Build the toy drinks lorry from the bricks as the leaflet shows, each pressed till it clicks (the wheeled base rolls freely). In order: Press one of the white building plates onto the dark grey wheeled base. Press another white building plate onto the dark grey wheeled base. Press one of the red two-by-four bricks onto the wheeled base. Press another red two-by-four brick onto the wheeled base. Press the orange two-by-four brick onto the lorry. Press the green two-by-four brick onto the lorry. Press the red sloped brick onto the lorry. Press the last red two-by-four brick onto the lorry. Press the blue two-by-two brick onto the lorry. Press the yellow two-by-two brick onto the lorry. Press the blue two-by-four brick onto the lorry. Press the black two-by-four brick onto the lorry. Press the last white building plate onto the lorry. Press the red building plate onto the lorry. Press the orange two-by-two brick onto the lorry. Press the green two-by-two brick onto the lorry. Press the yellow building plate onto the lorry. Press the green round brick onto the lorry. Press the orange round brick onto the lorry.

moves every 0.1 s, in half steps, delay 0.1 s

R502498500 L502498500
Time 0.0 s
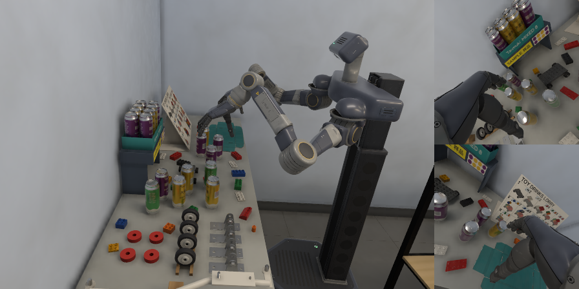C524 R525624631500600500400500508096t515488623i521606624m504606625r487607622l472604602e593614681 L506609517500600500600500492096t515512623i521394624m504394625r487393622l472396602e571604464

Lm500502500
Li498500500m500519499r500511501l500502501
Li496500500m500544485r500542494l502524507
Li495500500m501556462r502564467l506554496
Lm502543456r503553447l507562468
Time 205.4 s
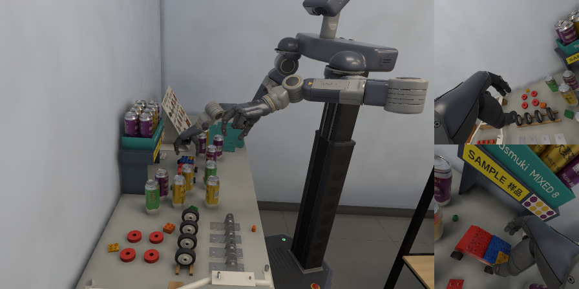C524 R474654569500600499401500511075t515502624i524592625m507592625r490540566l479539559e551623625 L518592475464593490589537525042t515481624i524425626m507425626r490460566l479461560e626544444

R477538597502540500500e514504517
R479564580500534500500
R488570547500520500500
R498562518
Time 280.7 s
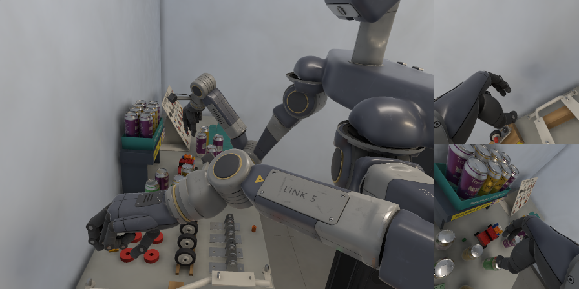C524 R481612523507600503465500594042t515518624i523575626m506575625r490540566l478539560e534621483 L465592347463593500593537500042t515481624i524425626m507425626r490460566l479461560e561544287

R513524441500536496500e479504387
R514534434502542496500e490502388
R515552426502550496500e502498387
R513572424499556494500e514494394
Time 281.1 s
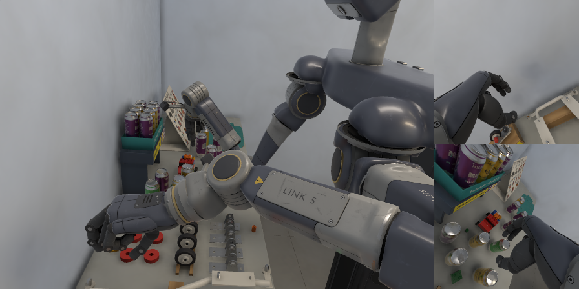C524 R484619509510599500494500600042t515518624i523575626m506575625r490540566l478539560e532622458 L465592346463593500593537500042t515481624i524425626m507425626r490460566l479461560e561545287

R512588433499558494500e518490414
R511598447500556496500e513488428
R509608465500554496500e502482436
R506604479498546496500e491474447
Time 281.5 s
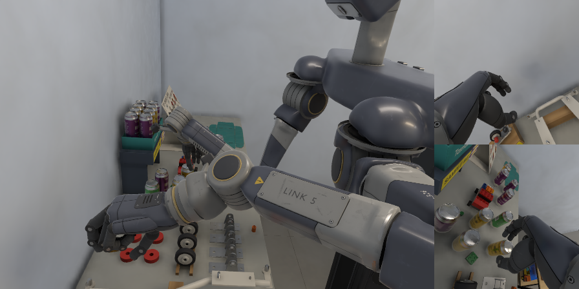C524 R486639495513599495537500593042t515518624i523575626m506575625r490540566l478539560e535619442 L465592346463593500593537500042t515481624i524425626m507425626r490460566l479461560e561545287

R505584489498530498500e488476461
R504556498498516500500e492482475
R504526502e495492488
hold
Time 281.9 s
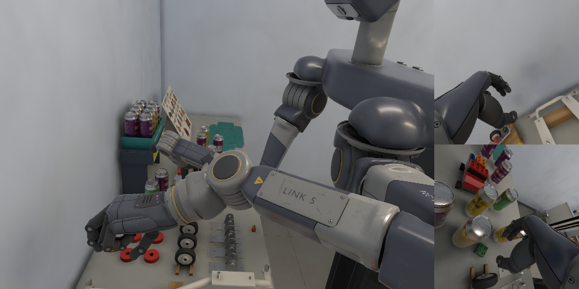C524 R487655493513599492554500584042t515518624i523575626m506575625r490540566l478539560e533616436 L465592346463593500593537500042t515481624i524425626m507425626r490460566l479461560e561545287

hold
hold
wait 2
R500500504
hold
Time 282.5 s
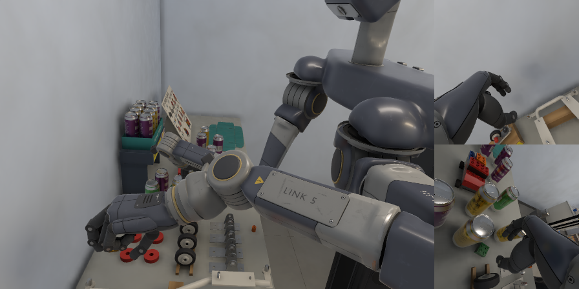C524 R487655493513599492554500584042t515518624i523575626m506575625r490540566l478539560e533616436 L465592346463593500593537500042t515481624i524425626m507425626r490460566l479461560e561545287

R502500504
hold
hold
R504542502t500499501i500501500m500501501
R504584502
